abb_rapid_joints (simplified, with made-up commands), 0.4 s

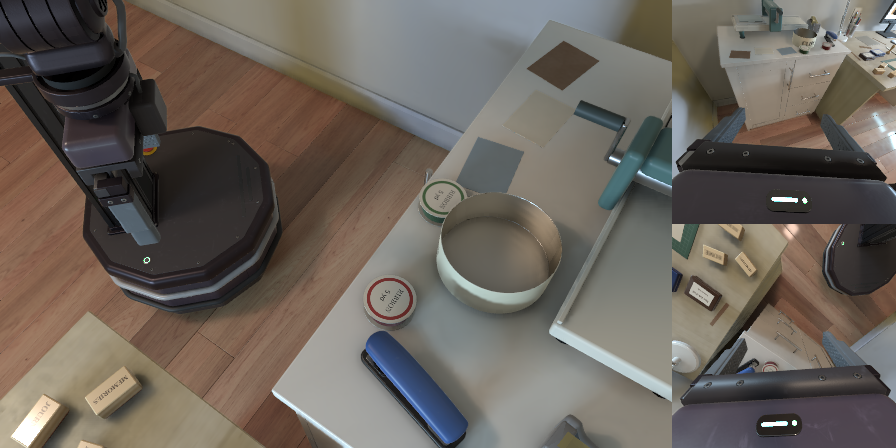R joints 17 123 -72 109 -33 16 91, 192 -590 232, 0 0 -100, 0 100 0, 110. L joints 16 62 -56 113 -20 6 -140, 406 73 199, 32 -81 -49, -92 -38 3, 110. Torso joints 898. Camera 344 -953 660, 4 54 -84, 98 -17 -6
T_ROB_R: MoveAbsJ [16.7,122.6,-72.3,108.8,-32.7,15.7,91.3], v10, fine, tool0;
T_ROB_R: g_MoveTo 110.0;
T_ROB_L: MoveAbsJ [15.9,62.5,-56.1,112.6,-20.2,6.4,-139.7], v10, fine, tool0;
T_ROB_L: g_MoveTo 110.0;
Set_torso [897.9];

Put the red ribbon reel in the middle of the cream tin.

T_ROB_R: MoveAbsJ [16.7,122.7,-72.4,108.9,-32.5,15.7,91.2], v150, fine, tool0;
T_ROB_L: MoveAbsJ [15.6,62.6,-55.8,112.8,-20.2,6.4,-139.8], v150, fine, tool0;
Set_torso [853.9];
